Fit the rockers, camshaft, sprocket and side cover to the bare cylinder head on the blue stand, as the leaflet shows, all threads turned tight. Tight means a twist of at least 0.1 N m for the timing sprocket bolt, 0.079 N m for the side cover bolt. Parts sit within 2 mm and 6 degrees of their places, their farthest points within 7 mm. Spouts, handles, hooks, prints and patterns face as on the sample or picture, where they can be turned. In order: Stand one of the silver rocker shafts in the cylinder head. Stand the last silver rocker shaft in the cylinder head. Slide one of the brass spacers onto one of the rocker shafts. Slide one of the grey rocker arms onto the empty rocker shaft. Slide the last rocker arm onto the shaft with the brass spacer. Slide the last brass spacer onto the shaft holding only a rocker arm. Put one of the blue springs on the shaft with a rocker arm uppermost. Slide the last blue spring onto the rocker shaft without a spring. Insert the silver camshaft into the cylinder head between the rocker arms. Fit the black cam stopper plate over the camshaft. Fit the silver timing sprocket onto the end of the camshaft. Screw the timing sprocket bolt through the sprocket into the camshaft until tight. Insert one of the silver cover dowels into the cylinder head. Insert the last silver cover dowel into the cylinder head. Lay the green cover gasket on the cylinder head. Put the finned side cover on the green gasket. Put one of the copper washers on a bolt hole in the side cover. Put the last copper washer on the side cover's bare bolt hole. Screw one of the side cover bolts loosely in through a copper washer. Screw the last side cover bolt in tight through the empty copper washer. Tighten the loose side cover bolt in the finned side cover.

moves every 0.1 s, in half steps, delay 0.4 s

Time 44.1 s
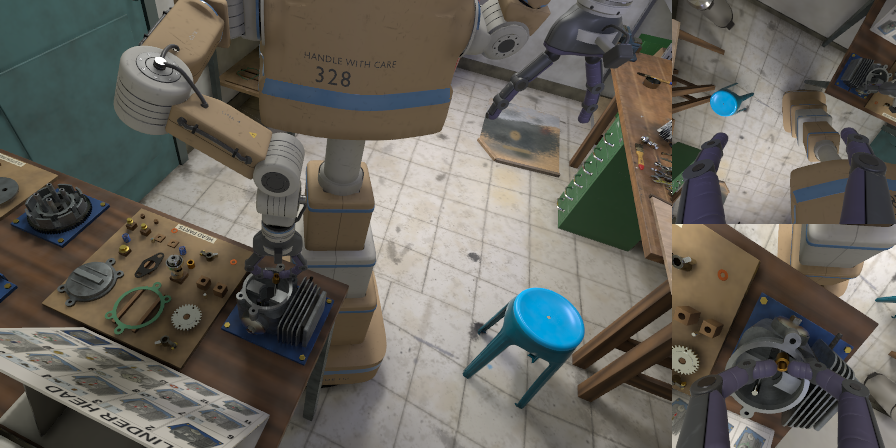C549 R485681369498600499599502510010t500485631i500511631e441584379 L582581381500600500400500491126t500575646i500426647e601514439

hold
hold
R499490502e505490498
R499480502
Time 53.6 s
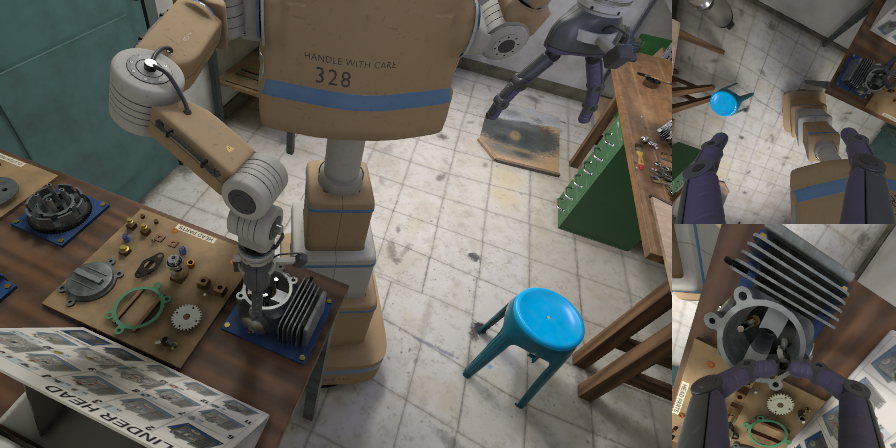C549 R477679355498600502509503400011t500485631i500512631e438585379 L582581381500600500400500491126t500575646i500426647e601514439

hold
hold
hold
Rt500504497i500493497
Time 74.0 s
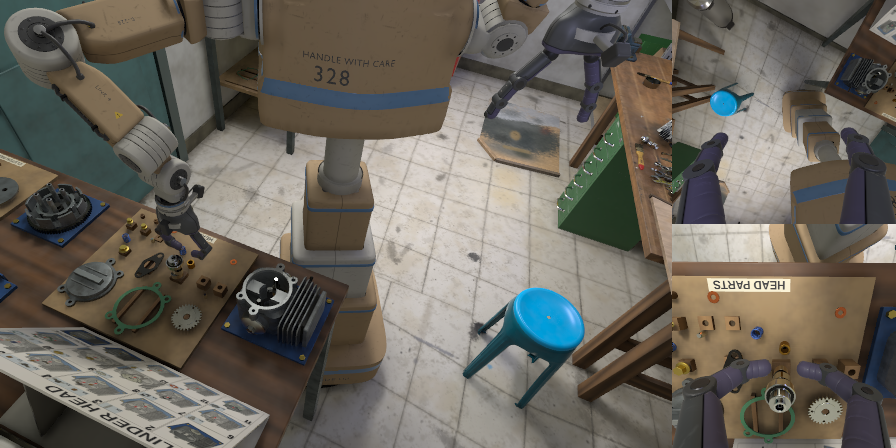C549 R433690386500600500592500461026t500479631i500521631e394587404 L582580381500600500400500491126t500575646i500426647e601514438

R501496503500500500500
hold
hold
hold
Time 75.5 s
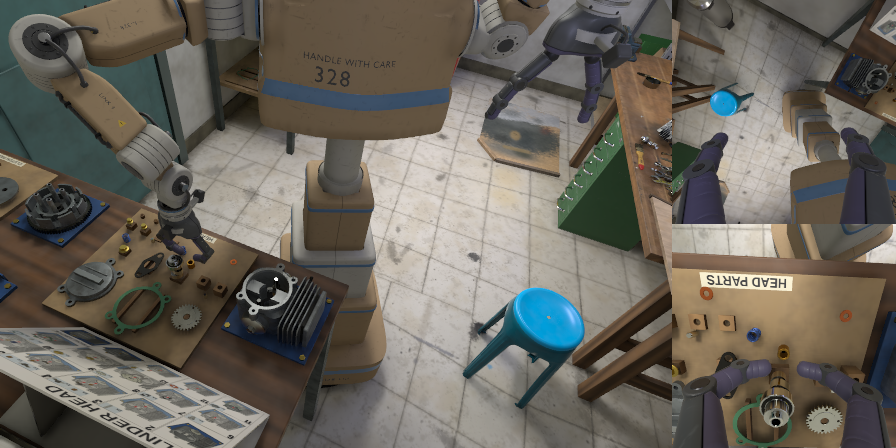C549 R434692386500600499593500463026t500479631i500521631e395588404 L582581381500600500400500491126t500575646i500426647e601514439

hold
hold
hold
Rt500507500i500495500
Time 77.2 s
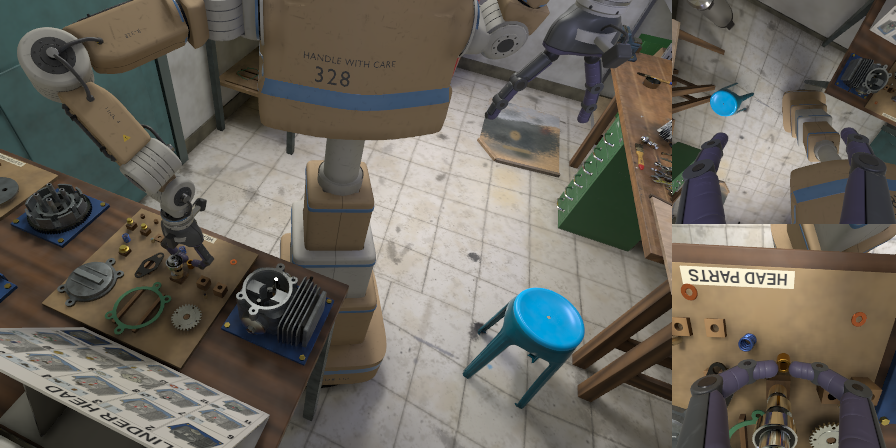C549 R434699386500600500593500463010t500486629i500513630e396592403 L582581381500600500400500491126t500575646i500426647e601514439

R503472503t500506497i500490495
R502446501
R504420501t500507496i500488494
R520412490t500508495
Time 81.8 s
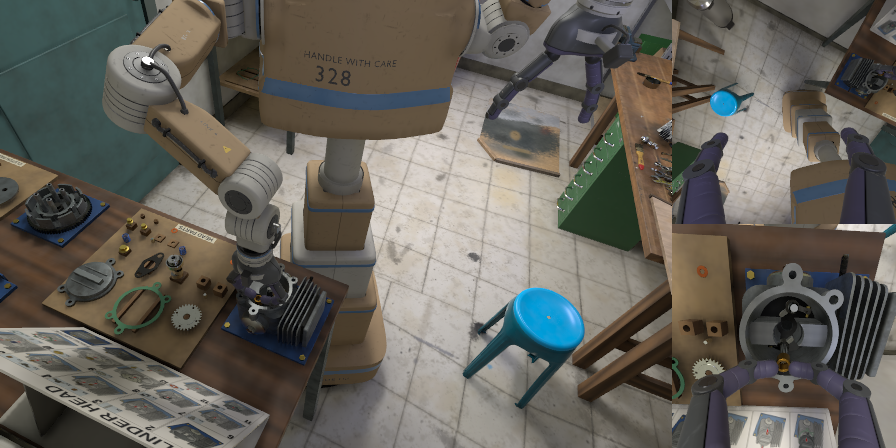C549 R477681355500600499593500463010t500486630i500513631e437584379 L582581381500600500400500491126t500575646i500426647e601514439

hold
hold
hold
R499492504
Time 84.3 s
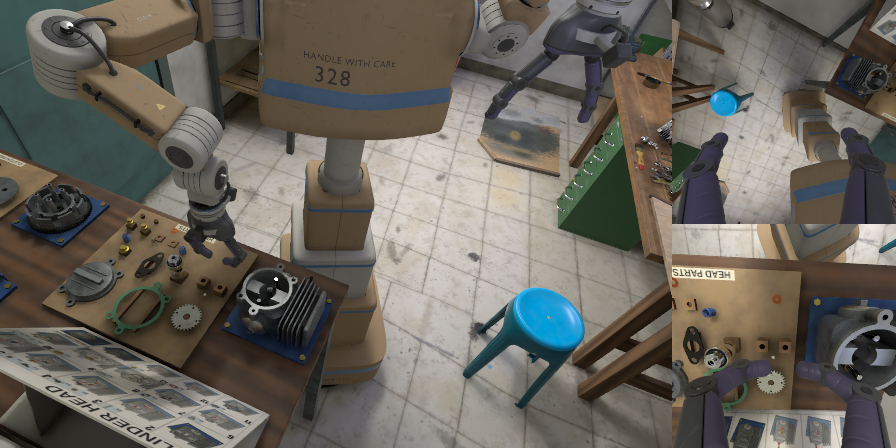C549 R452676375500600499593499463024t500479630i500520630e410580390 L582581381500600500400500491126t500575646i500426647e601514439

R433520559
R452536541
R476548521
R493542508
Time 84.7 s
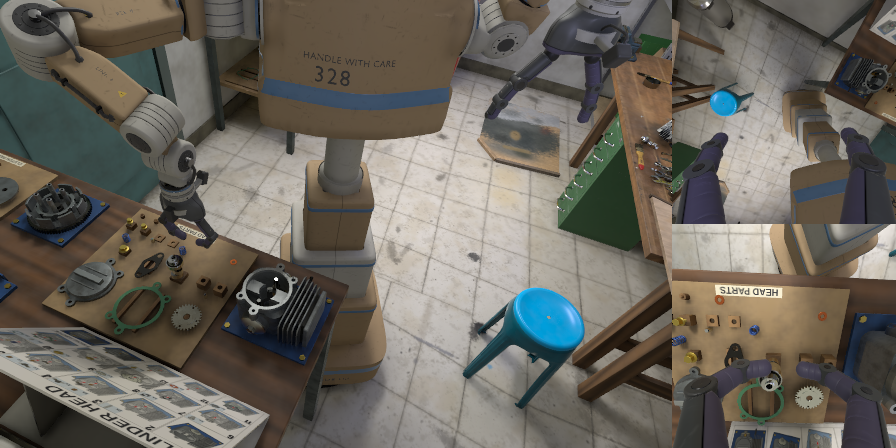C549 R435680388500600499593499463025t500479630i500520630e394582404 L582581381500600500400500491126t500575646i500426647e601514439

R499530502
R502514501
R501502503
hold
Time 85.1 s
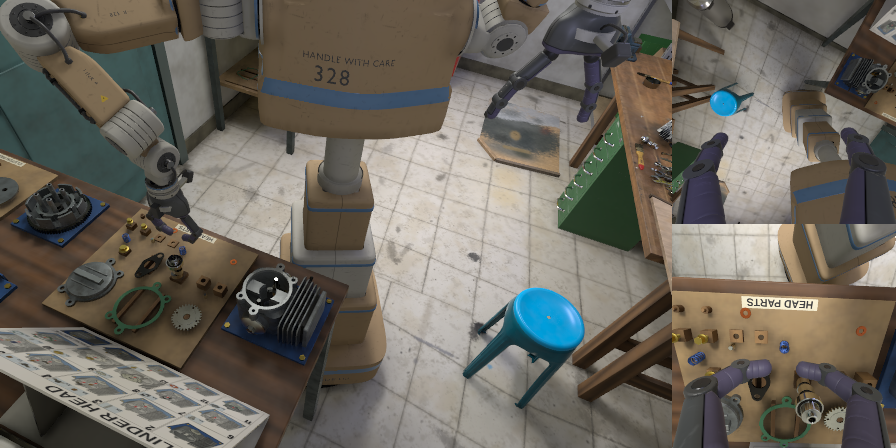C549 R426688396500600500593500463025t500479630i500520630e387586415 L582581381500600500400500491126t500575646i500426647e601514438

hold
hold
hold
R504496501
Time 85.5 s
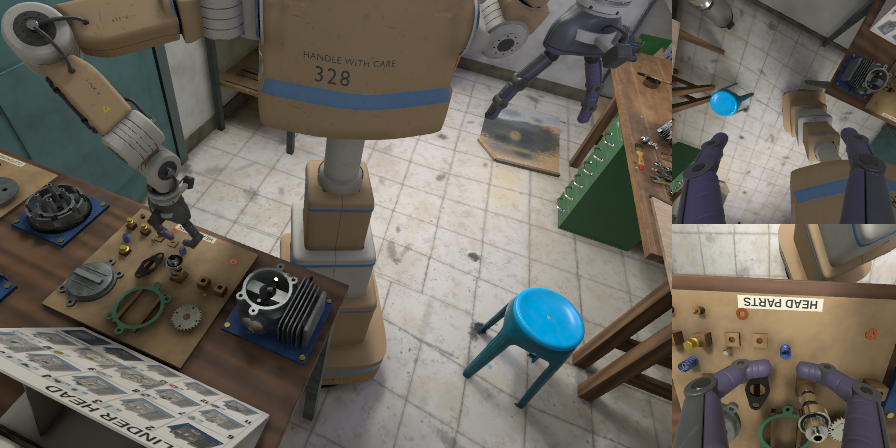C549 R426691396500600500593500463025t500479630i500520630e387588414 L582581381500600500400500491126t500575646i500426647e601514438

R506496500
hold
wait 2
R501510503
R504524501
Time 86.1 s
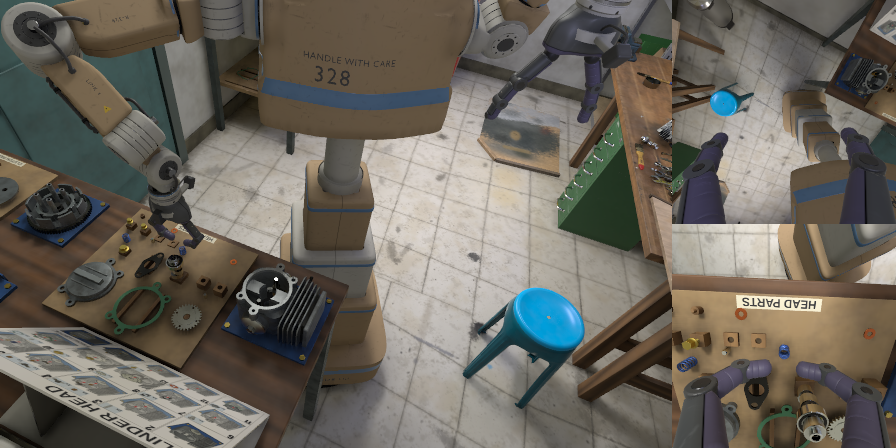C549 R427691395500600499593500463025t500479630i500520630e388588414 L582581381500600500400500491126t500575646i500426647e601514438

R504528501
R504524501
R501514503
hold
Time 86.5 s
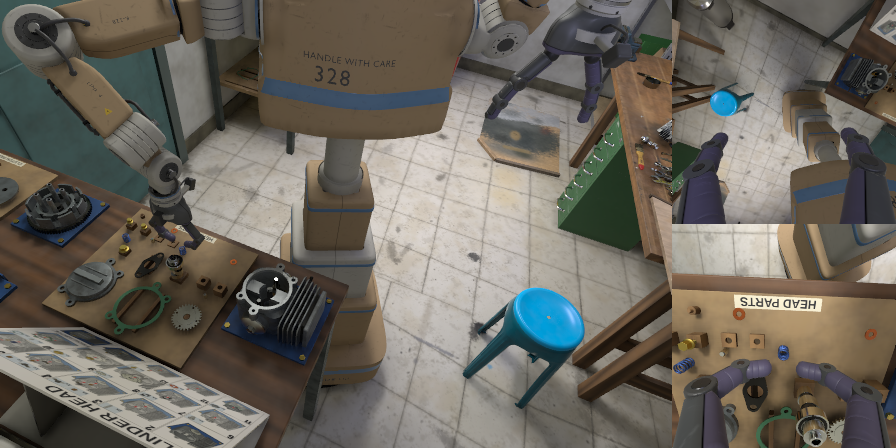C549 R427693395500600500593500463025t500479630i500520630e388589414 L582581381500600500400500491126t500575646i500426647e601514438

hold
hold
Rt500505499i500495500
hold
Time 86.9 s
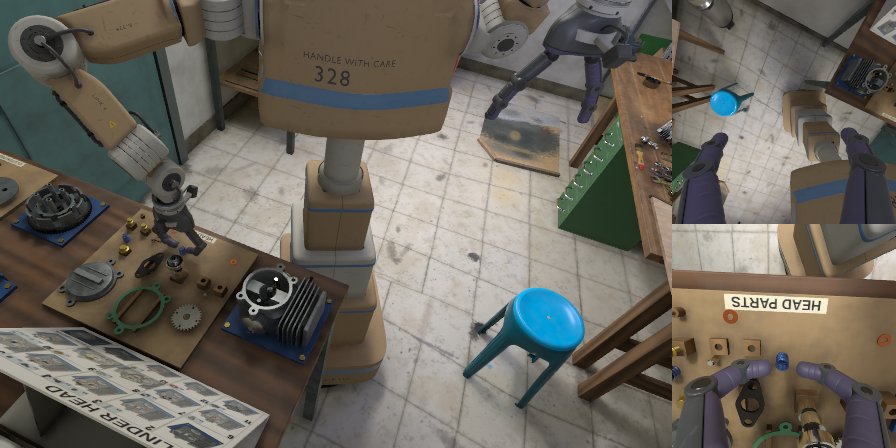C549 R427698395500600500593500463025t500479630i500520630e389592412 L582581381500600500400500491126t500575646i500426647e601514438

Rt500505500i500495500
Ri500495500
Rt500502500i500495500
Rt500503500i500495500
Rt500504500i500495500
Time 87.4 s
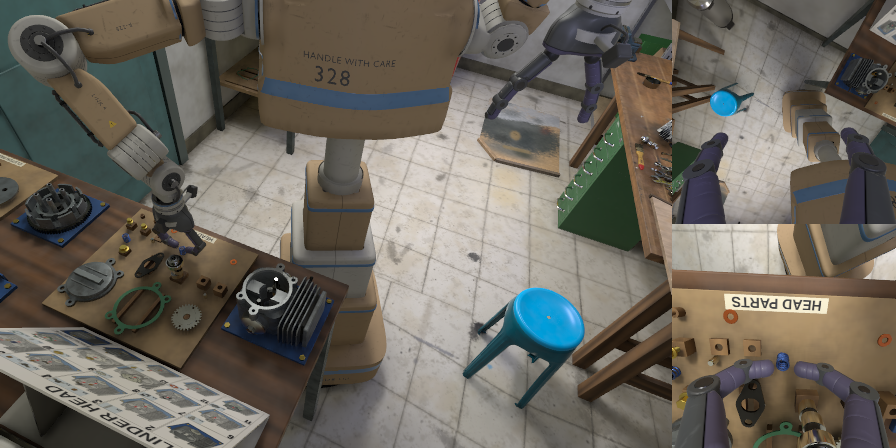C549 R427698395500600500593500463018t500483630i500517630e389592412 L582581381500600500400500491126t500575646i500426647e601514438

Rt500500499i500498499
Rt500502498i500495497
hold
Rt500504498i500494497
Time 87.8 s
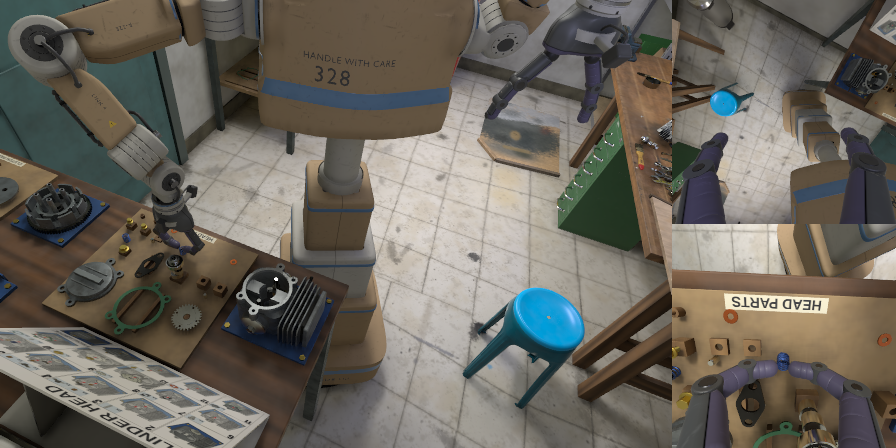C549 R427698395500600500593500463010t500486630i500512631e389592412 L582581381500600500400500491126t500575646i500426647e601514438

Rt500505498i500493497
Ri500492496
Rt500506497i500491495
hold
Ri500489494
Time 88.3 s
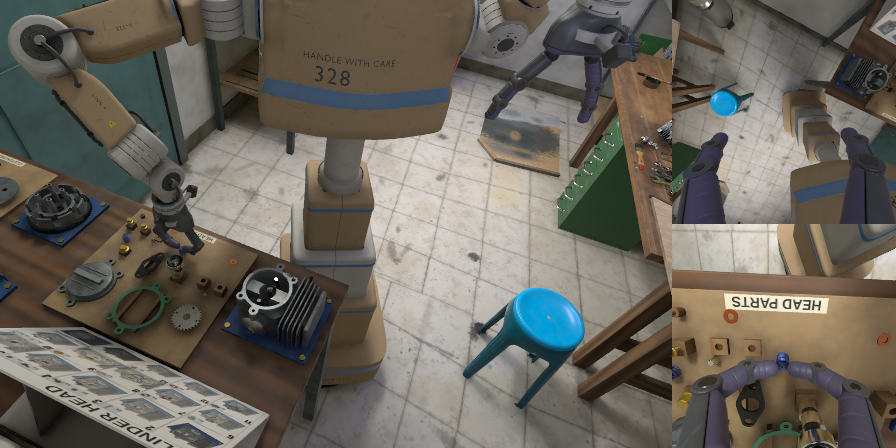C549 R427698395500600500593500463009t500486630i500511631e389592412 L582581381500600500400500491126t500575646i500426647e601514438

hold
R502488501t500508496i500488493
R502474501
R504448501
R506422502
R525418494
R556432479
R582452465
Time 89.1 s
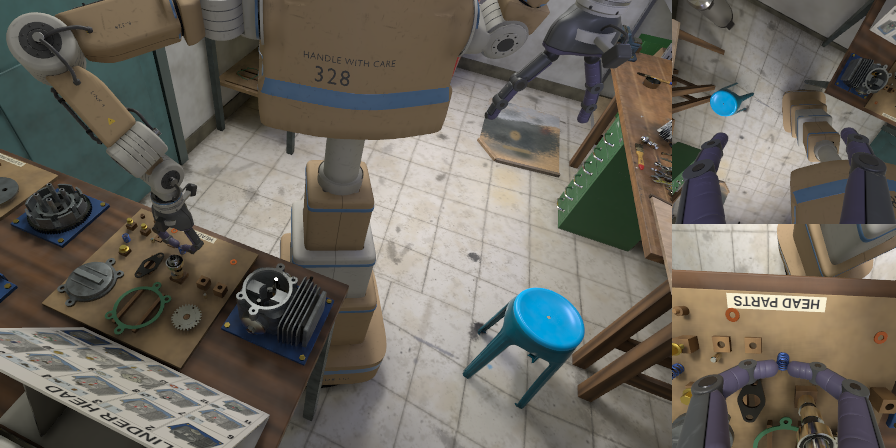C549 R427696395500600499593500463009t500486630i500511631e389591413 L582581381500600500400500491126t500575646i500426647e601514438

R595466457e577480406
R598474455
R597476457
R598474460
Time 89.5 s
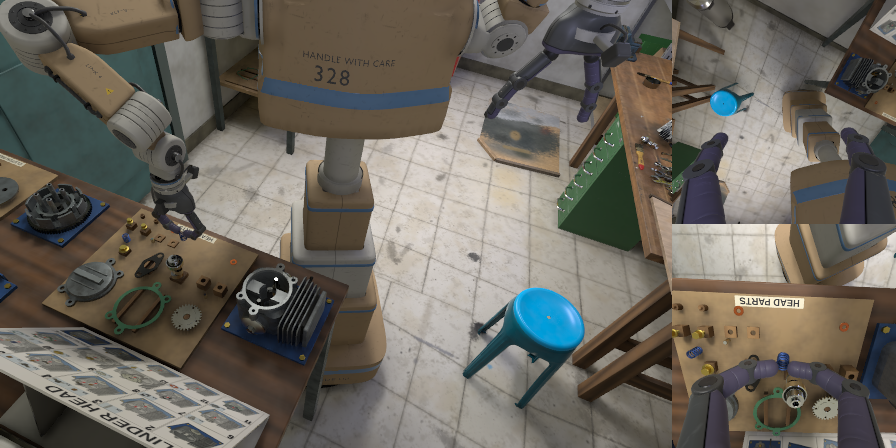C549 R432681393500600499593499463009t500486630i500511631e389585411 L582580382500600500400500491126t500575646i500426647e601514438

R598474460
R599474458e597480453
R595476457e600470462
R588480460e586472472
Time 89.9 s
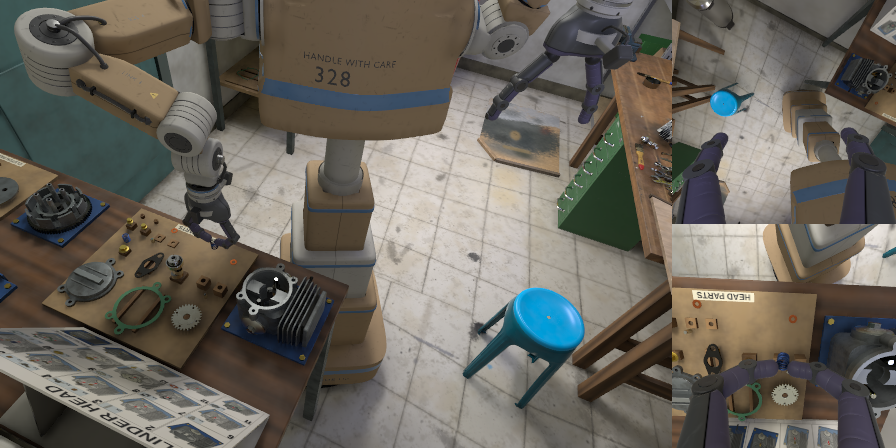C549 R453675383500600499593500463009t500486630i500511631e407581393 L582581381500600500400500491126t500575646i500426647e601514439

R575486467e574486481
R554498478
R524514491
R505520498
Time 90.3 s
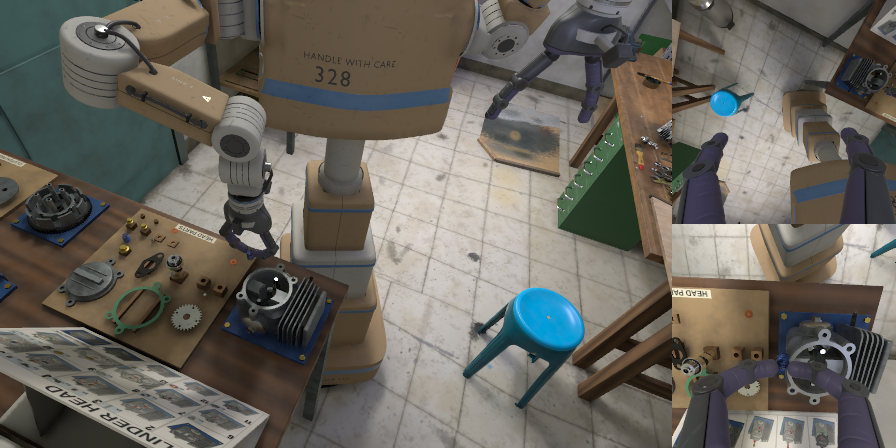C549 R473670374499600500593500463009t500486630i500511631e427577382 L582581381500600500400500491126t500575646i500426647e601514439

hold
hold
hold
hold
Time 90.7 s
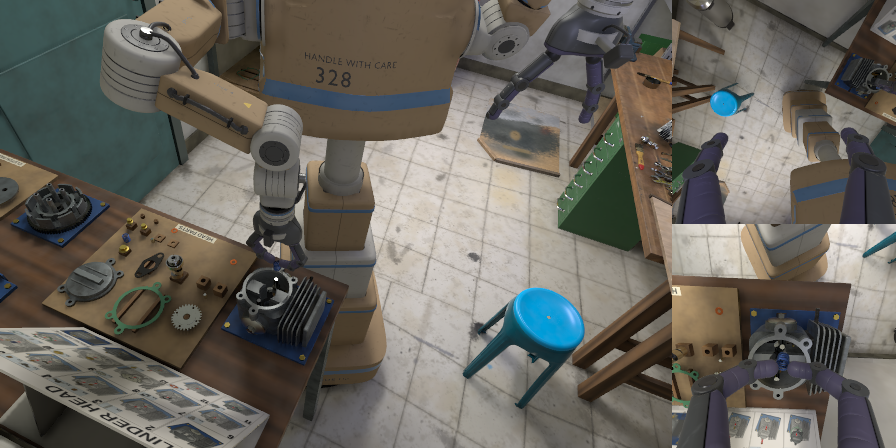C549 R485670369500600500593500463009t500486630i500511631e439576379 L582581381500600500400500491126t500575646i500426647e600514439

hold
hold
R497498503
R496498505
hold
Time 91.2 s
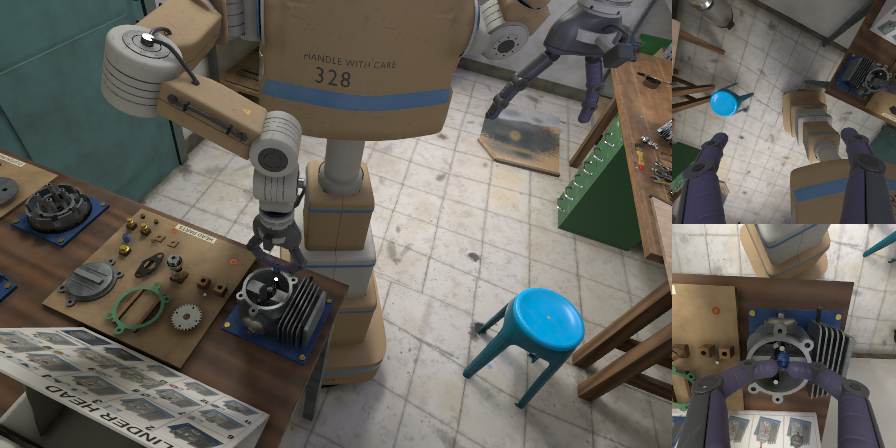C549 R485672368500600499593500463009t500486630i500511631e439577379 L582581381500600500400500491126t500575646i500426647e601514439

hold
hold
R502510501501500503500
R502524501502498505500
R499528502
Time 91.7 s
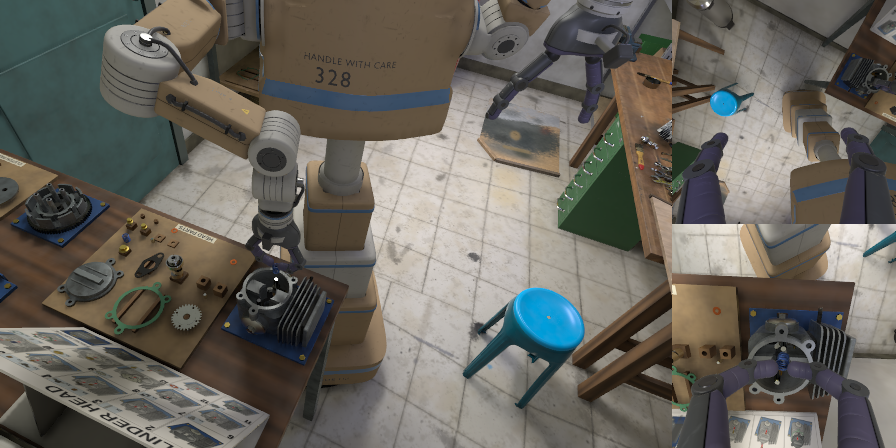C549 R484672369500600499593500463009t500486630i500511631e438577379 L582581381500600500400500491126t500575646i500426647e601514439

R499524504499500502500
R499514504
hold
hold
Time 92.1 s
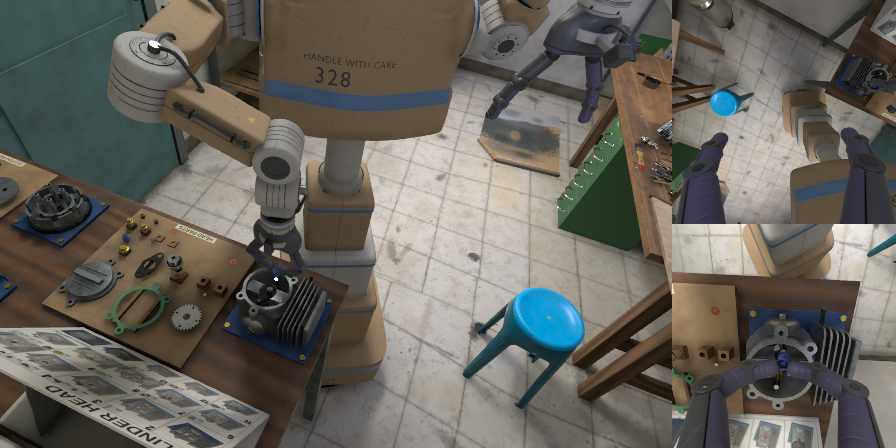C549 R485676369498600501593502464009t500486630i500511631e440579379 L582581381500600500400500491126t500575646i500426647e600514439

R499496502
hold
R499502502
R499508502
R499512502
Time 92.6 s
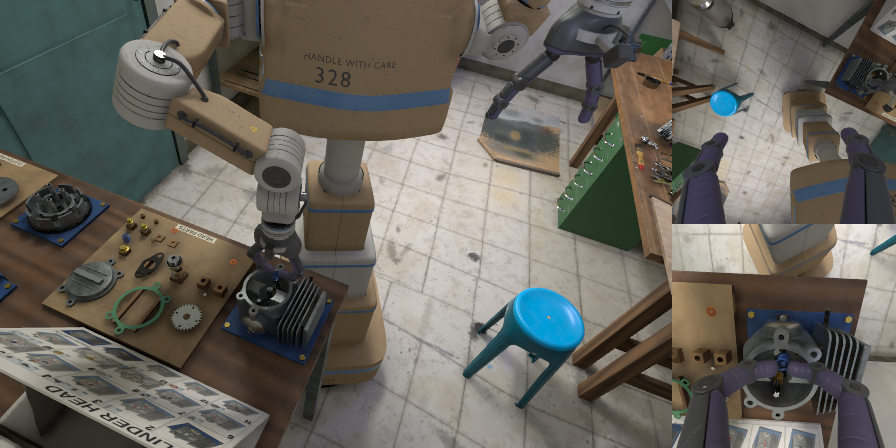C549 R484678369497600500593503463009t500486630i500511631e441582379 L582581381500600500400500491126t500575646i500426647e601514439

R499512502
hold
hold
hold
Rt500504497i500494497
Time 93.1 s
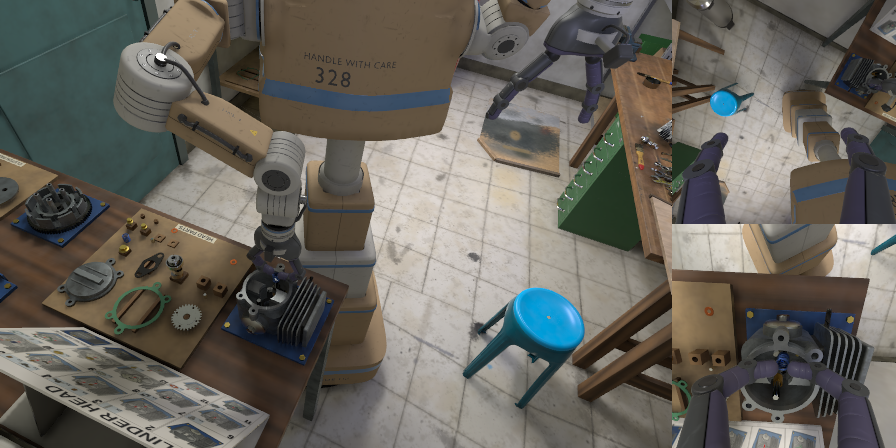C549 R484680368497600500593503463009t500486630i500511631e441583379 L582581381500600500400500491126t500575646i500426647e601514439

Rt500501500i500499500
Rt500498500i500502500
Rt500495500i500505500
Rt500496500i500506500
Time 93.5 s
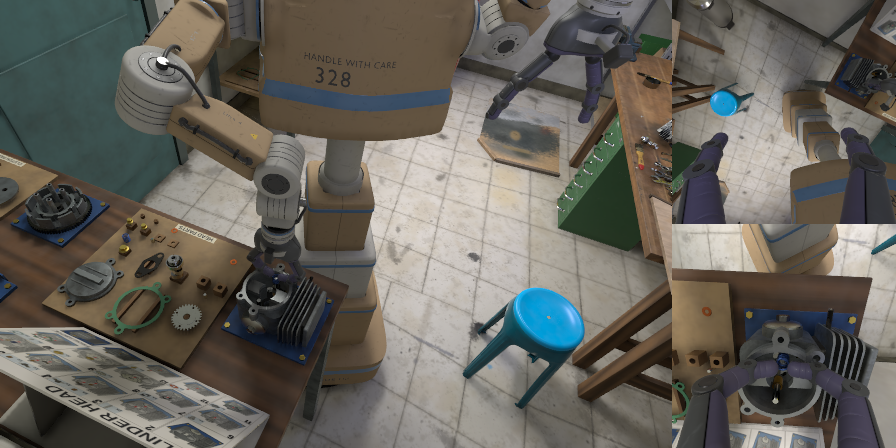C549 R484681368497600500593503463009t500486630i500511631e442584379 L582581381500600500400500491126t500575646i500426647e600514439

Ri500504500
hold
Rt500501500
R499492502
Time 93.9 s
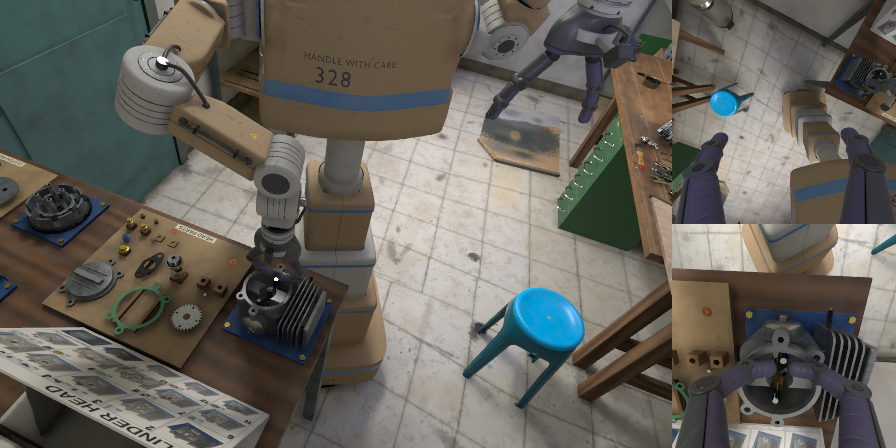C549 R484681368497600500593503463015t500483631i500514631e442584379 L582581381500600500400500491126t500575646i500426647e600514439

R499480502
R499472502
R499472502
R501478503
hold
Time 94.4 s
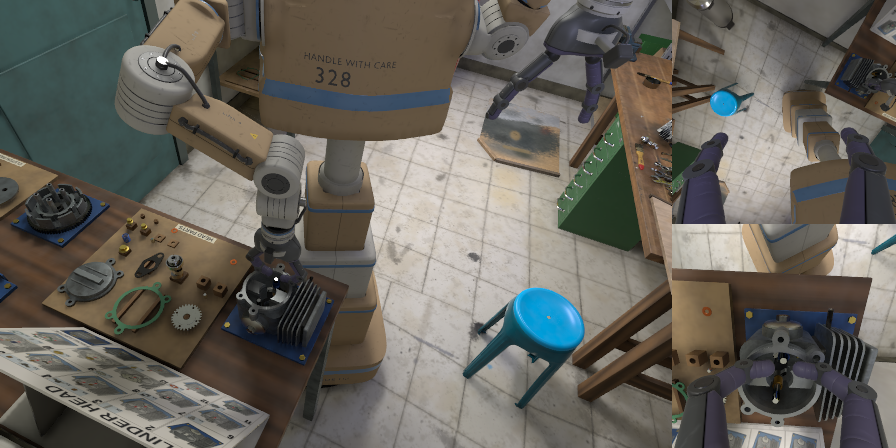C549 R484681368497600500593503463018t500482631i500517631e441584379 L582581381500600500400500491126t500575646i500426647e600514439

R499496504
hold
hold
R497484503t500496500i500504500
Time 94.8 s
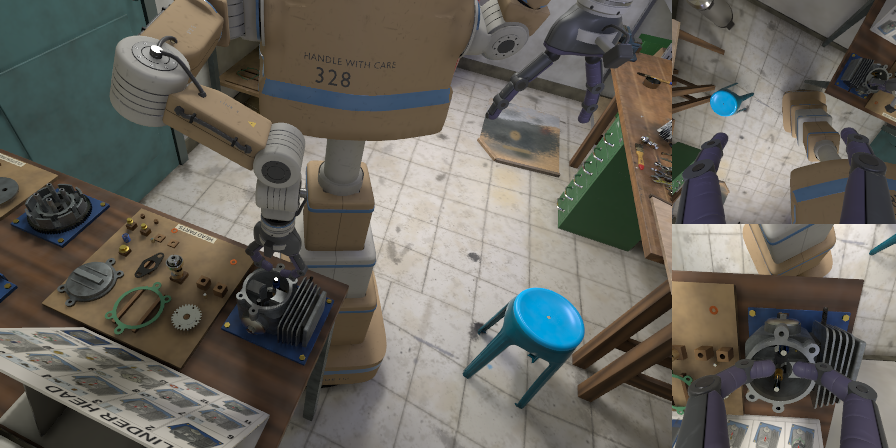C549 R484676368497600500593502463017t500483631i500517631e441580379 L582581381500600500400500491126t500575646i500426647e600514439

R489472507
R460480518e459482507
R426498530e427494515
R405508537501500498500e407500525
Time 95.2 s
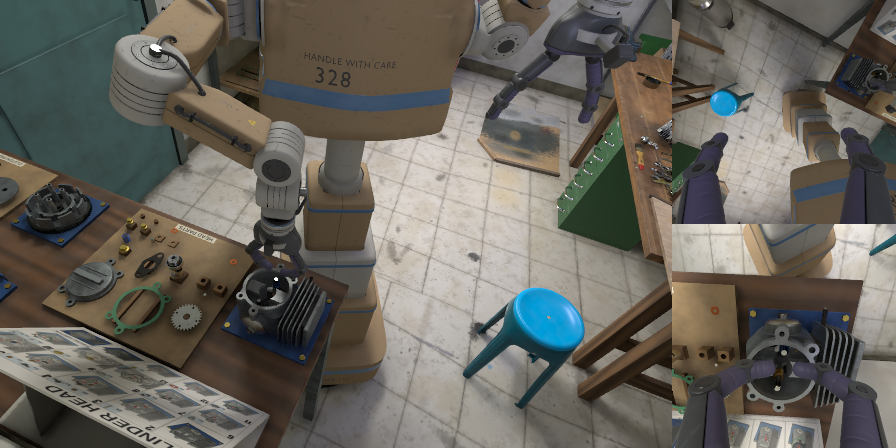C549 R484676369497600500593503463017t500483631i500517631e441580379 L582581381500600500400500491126t500575646i500426647e601514439

R400510539
R400510539
R397512541500500500500
R397512541
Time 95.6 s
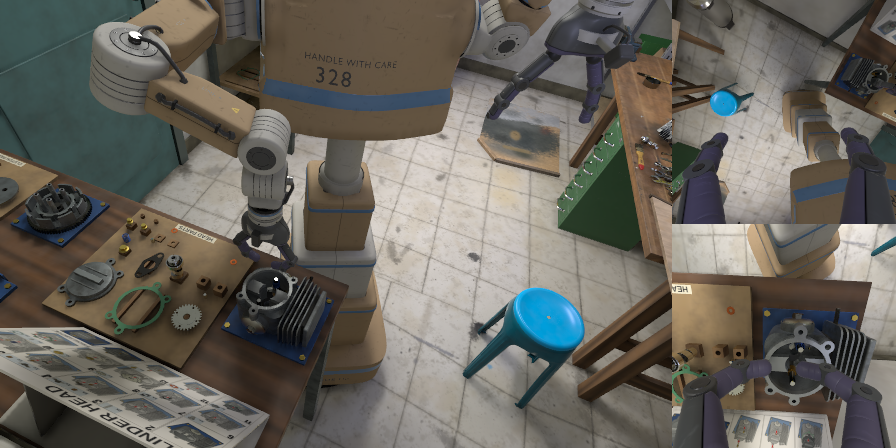C549 R476673372497600500593502463025t500479631i500520631e432578381 L582581381500600500400500491126t500575646i500426647e601514439

R400512539
R402510538500500500500
R402510540e425506584
R402510540e429510594
